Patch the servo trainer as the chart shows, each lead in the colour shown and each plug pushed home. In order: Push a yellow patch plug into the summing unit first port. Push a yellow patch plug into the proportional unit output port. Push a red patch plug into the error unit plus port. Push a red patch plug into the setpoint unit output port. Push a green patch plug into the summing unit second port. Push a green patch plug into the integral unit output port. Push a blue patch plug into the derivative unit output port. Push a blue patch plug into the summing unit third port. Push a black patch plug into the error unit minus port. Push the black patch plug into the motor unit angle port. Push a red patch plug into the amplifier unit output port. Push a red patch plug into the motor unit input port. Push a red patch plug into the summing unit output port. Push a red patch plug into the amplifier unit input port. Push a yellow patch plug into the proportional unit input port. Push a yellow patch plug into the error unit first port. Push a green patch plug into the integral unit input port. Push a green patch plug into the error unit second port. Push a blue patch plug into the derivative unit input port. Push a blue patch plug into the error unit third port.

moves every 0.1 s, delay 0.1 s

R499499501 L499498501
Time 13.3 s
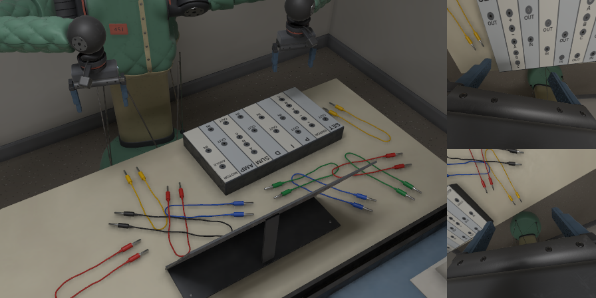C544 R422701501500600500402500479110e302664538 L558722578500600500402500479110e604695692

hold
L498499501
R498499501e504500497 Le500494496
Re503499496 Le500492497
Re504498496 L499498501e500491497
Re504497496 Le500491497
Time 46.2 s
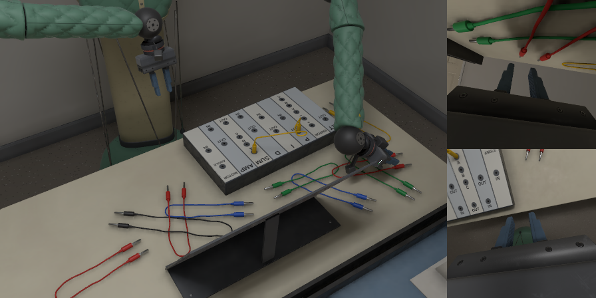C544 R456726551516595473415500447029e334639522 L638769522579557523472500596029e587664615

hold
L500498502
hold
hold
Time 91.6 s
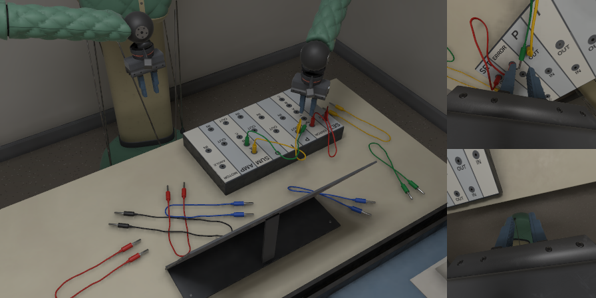C544 R445727550507599489415500447029e324639524 L570752556500600500408500540022e605651670

L498526500
L499522502
L499515501
L499509501500500500500
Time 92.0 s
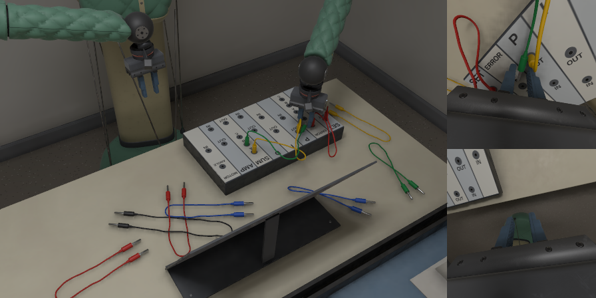C544 R445727550507599489415500447029e324638524 L570764555500600500408500539022e604653665

L499504501
hold
hold
L499498500500500500478
hold
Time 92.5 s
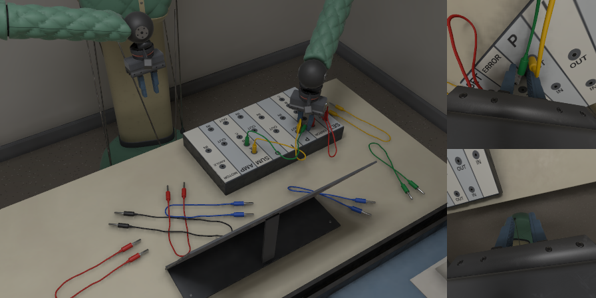C544 R445727550507599489415500447029e324638524 L570766555500600500408500539022e604654664

L499498501
hold
hold
hold
L499490500
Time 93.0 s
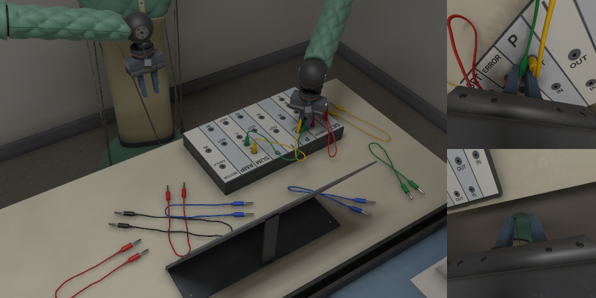C544 R445727550507599489415500447029e324638524 L570766555500600500408500539013e604654664

L500482500
L501476498
L503474496
L506473489
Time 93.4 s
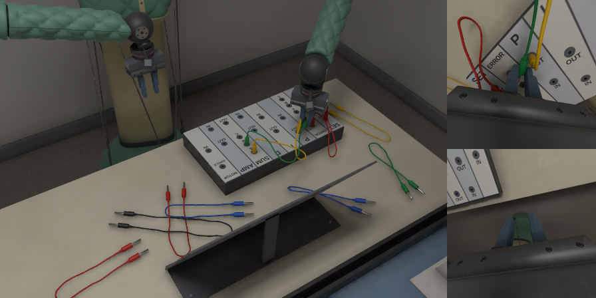C544 R445727550507599489415500447029e324638524 L570760555500600500408500539013e605653666

L510474480e499493481
L514481469500501499500e496493469
L515488460500503499500e493496459
L513490453500505500500e491498453
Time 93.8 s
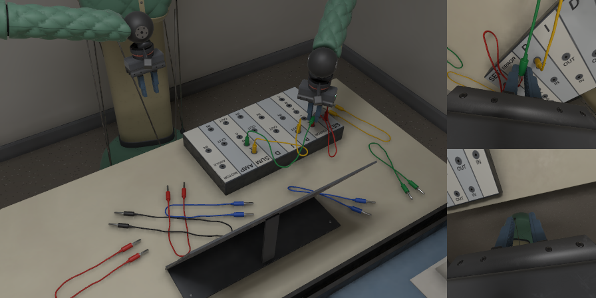C544 R445727550507599489415500447029e324638524 L575750546500600500408500539013e604650661

L510488449500507500500e488498449
L504484449499508499500e486497448
L498478449499509499500e483497446
L489471455499509499500e483494452
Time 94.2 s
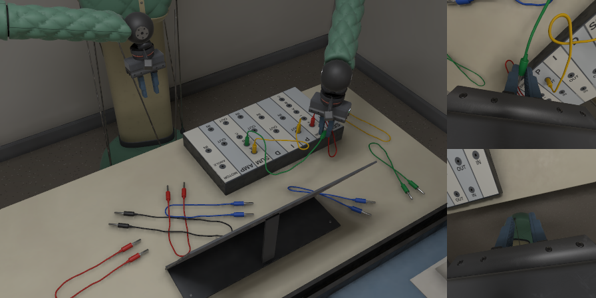C544 R445727550507599489415500447029e324638523 L580746523500600501412500548013e600648642

L481464462500508500500e483492458
L475456473500508500500e486487468
L472454487500508500500
L473454507499508500500
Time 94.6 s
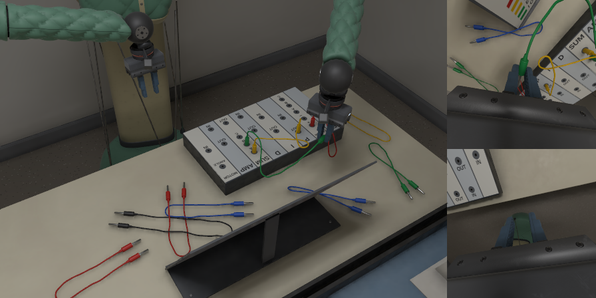C544 R445727550507599489415500447029e324638524 L573732506500600501420500559013e594643628

L476456524500508500500
L480458534500508500500e506488518
L483464537501508500500
L487471535501506500500
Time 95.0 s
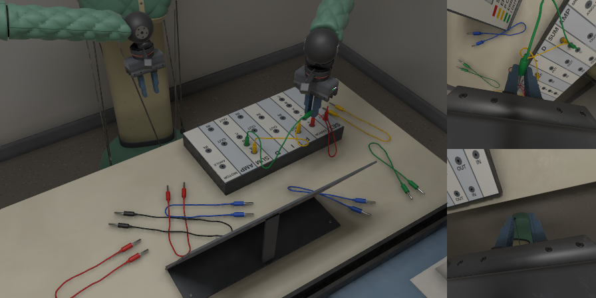C544 R445727550507599489415500447029e325638524 L563713514501600500428501569013e597636635

L489477530501504500500
L491482525
L494487519500501501500
L496492511
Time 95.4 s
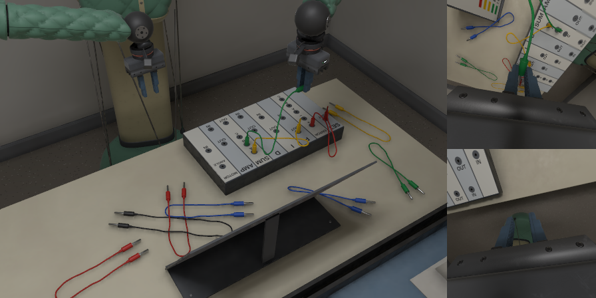C544 R445727550507599489415500447029e324638524 L558702527501600500432501574013e600635646

hold
hold
hold
L496503515501499499500e501500503
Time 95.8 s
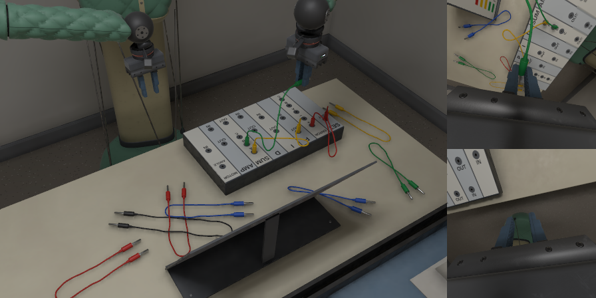C544 R445727550507599489415500447029e324638524 L558701529500600500433500574013e601635649

L493507530501498499500e504503515
L492511541500495499500e506509524
L491516549501493499500e507512530
L490521553502493499500e506513531
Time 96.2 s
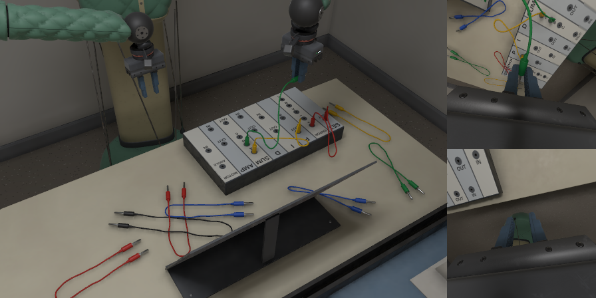C544 R445727550507599489415500447029e325638523 L556705540501600500430501571013e603637658

L490526554502492499500e505516532
L491531551502491499500e504517531
L492535548502492499500e502515527
L494541543502492499500e501514522
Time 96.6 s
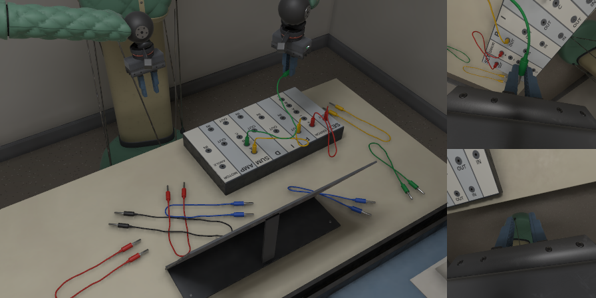C544 R445727550507599489415500447029e324638524 L552716563503600503422501562013e605644674

L497545536502492499500e500512515
L499550529502492499500e501510507
L500552522501492499500e500509499
L501552517501494500500
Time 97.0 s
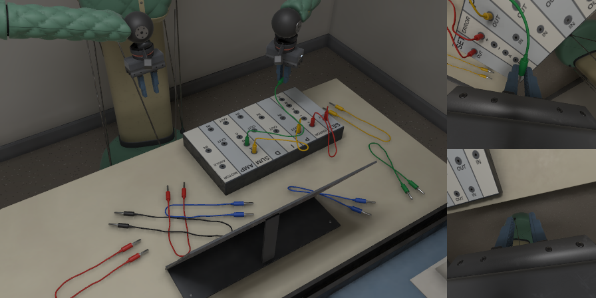C544 R445727550507599489415500447029e324639524 L551734578504600506415500553013e606650684

L500546513501497500500
L499538509500498500500
L499531505
L499521503
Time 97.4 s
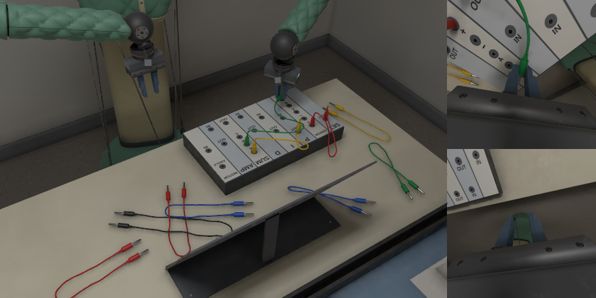C544 R445727550507599489415500447029e324639524 L552757584504600508412500547013e606653682

L499513502500500499516
L499506501
hold
hold
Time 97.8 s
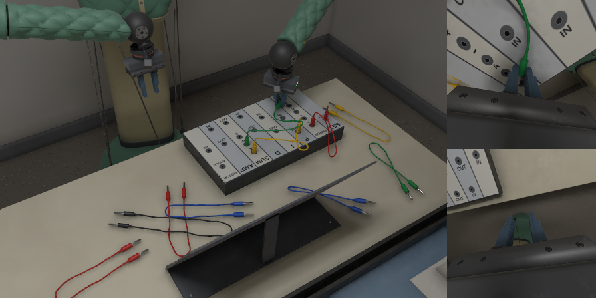C544 R445727550507599489415500447029e324638524 L552766585504600508411500546013e605655680

hold
hold
hold
hold
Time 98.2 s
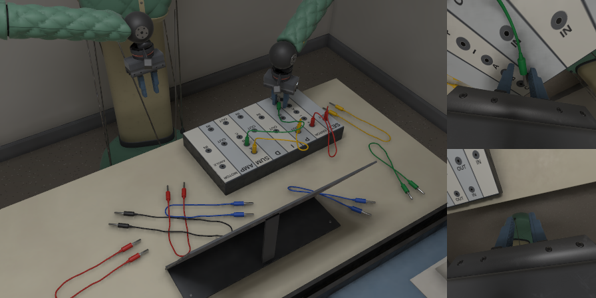C544 R445727550507599489415500447029e324639524 L552766585504600508411500546029e605655680

L499489495506495497500e500494475
L498481491513490494500
L497478489518487493500
L497481490520485493500
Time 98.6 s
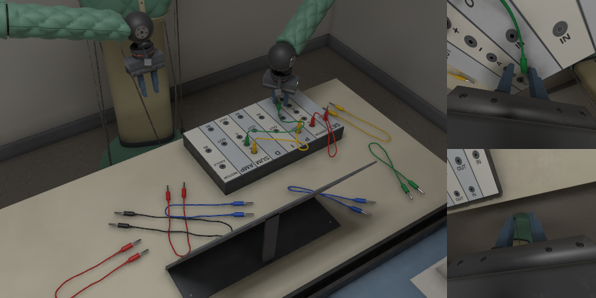C544 R445727550507599489415500447029e324639524 L551761583508597521407500537029e605653671

L497480490522484494500
L497481492522484495500
L497485492518487497500
L497490493513491498500
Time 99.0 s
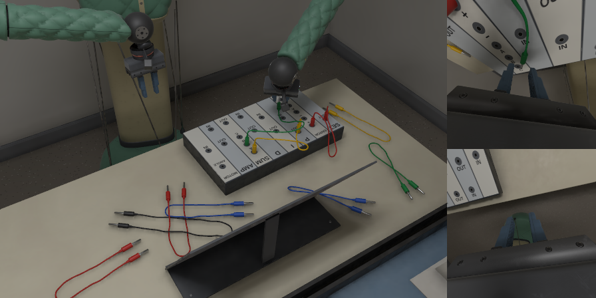C544 R445727550507599489415500447029e325638524 L551755579508587549401500517029e602650651

L498494496507495499500
L498497499e496499487
Le497499490
hold
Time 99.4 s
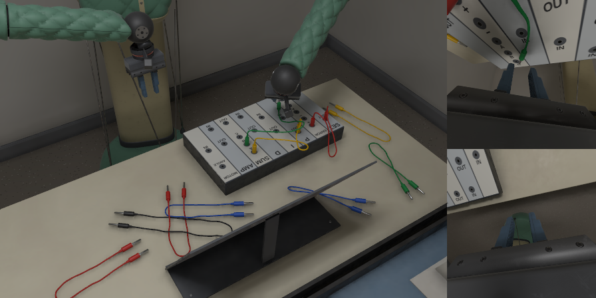C544 R445727550507599489415500447029e325638524 L550752576504580560400500508029e600650644

hold
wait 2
L500499501
hold
hold
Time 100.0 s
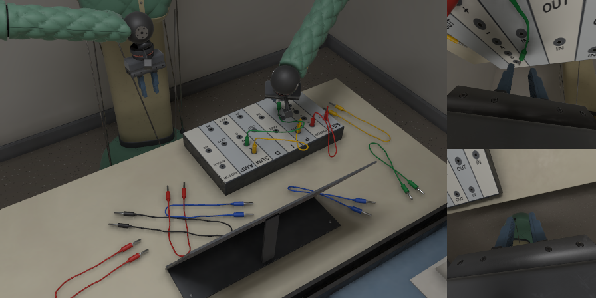C544 R445727550507599489415500447029e325638524 L550753576505580560400500508029e600650644

hold
L499507505500501500500
L499515510
L499519512500501500500
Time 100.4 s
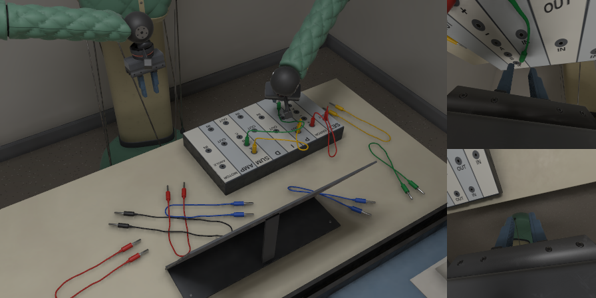C544 R445727550507599489415500447029e325638523 L551755578505580560400500509029e600650644

L499518512
L499514510500501499500
L499511508
L499507505e497501490
